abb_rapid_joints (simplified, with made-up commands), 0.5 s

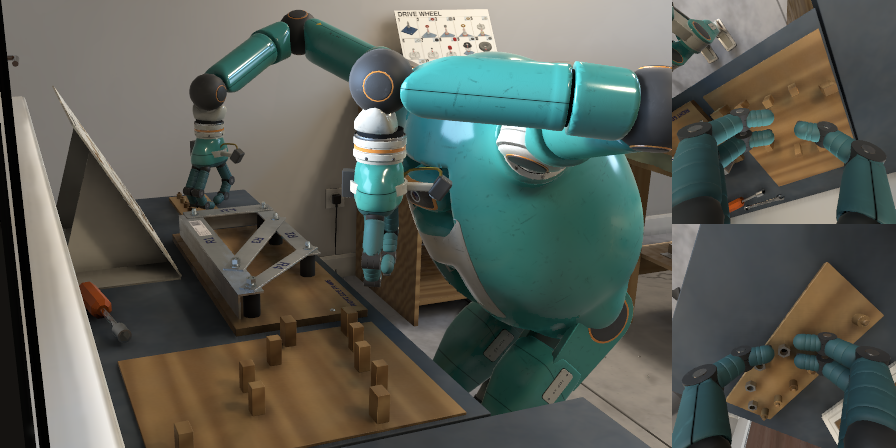R joints 137 102 -119 117 99 -70 0, 438 -380 12, 0 0 -100, 79 61 0, 19, tips 0 -18 129, 12 17 130, -12 18 131. L joints 145 108 -106 112 -72 93 91, 430 402 137, 0 -1 -100, 51 86 -1, 19, tips 0 19 129, 12 -18 131, -12 -17 130. Torso joints 355. Base. Camera 830 1262 504, -36 -88 -30, -93 37 1
T_ROB_R: MoveAbsJ [136.8,101.6,-119.4,116.9,98.8,-70.1,-0.4], v10, fine, tool0;
T_ROB_R: g_MoveTo 18.6;
T_ROB_R: Set_thumb [0.0,-18.3,129.3];
T_ROB_R: Set_index [11.5,17.1,130.1];
T_ROB_R: Set_middle [-11.5,17.6,130.7];
T_ROB_L: MoveAbsJ [145.5,108.1,-106.0,112.2,-72.4,92.7,90.8], v10, fine, tool0;
T_ROB_L: g_MoveTo 19.3;
T_ROB_L: Set_thumb [0.0,18.9,129.5];
T_ROB_L: Set_index [11.5,-17.8,130.7];
T_ROB_L: Set_middle [-11.5,-17.2,130.5];
Set_torso [355.2];
Set_base [0.0,0.0,0.0];

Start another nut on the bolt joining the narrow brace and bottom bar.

T_ROB_R: MoveAbsJ [135.4,101.1,-119.7,116.8,98.2,-68.5,0.3], v20, fine, tool0;
T_ROB_R: g_MoveTo 6.7;
T_ROB_R: Set_thumb [0.0,-12.2,129.3];
T_ROB_R: Set_index [11.5,10.8,130.2];
T_ROB_R: Set_middle [-11.5,10.2,130.5];
T_ROB_L: g_MoveTo 19.2;
T_ROB_L: Set_thumb [0.0,19.2,129.3];
T_ROB_L: Set_index [11.5,-17.5,130.8];
T_ROB_L: Set_middle [-11.5,-17.9,130.6];
Set_base [0.0,0.1,0.0];
